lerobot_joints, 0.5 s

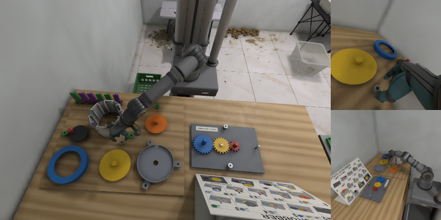R joints -5 51 -52 75 23 36 43, 564 -316 900, 18 4 -98, 22 -98 0, 23, tips 13 15 105, 13 63 105, 5 37 62. Torso joints 479. Base. Camera 830 -87 1621, -53 -4 -85, -8 100 0
{"j1.pos": -4.7, "j2.pos": 50.6, "j3.pos": -52.0, "j4.pos": 75.2, "j5.pos": 23.4, "j6.pos": 36.3, "j7.pos": 42.8, "grip.pos": 28, "thumb_x.pos": 13.1, "thumb_y.pos": 14.9, "thumb_z.pos": 104.7, "index_x.pos": 12.9, "index_y.pos": 63.3, "index_z.pos": 105.2, "middle_x.pos": 5.0, "middle_y.pos": 36.9, "middle_z.pos": 61.8, "t1.pos": 479.0, "forward.pos": 0.0, "left.pos": 0.0, "turn_left.pos": 0.0}

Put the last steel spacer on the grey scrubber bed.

{"j1.pos": -5.0, "j2.pos": 50.6, "j3.pos": -52.0, "j4.pos": 75.7, "j5.pos": 23.4, "j6.pos": 35.7, "j7.pos": 43.0, "grip.pos": 28, "thumb_x.pos": 13.7, "thumb_y.pos": 15.4, "thumb_z.pos": 104.6, "index_x.pos": 12.8, "index_y.pos": 63.1, "index_z.pos": 105.2, "middle_x.pos": 5.0, "middle_y.pos": 37.0, "middle_z.pos": 61.9, "t1.pos": 479.1, "forward.pos": 0.0, "left.pos": 0.0, "turn_left.pos": 0.0}
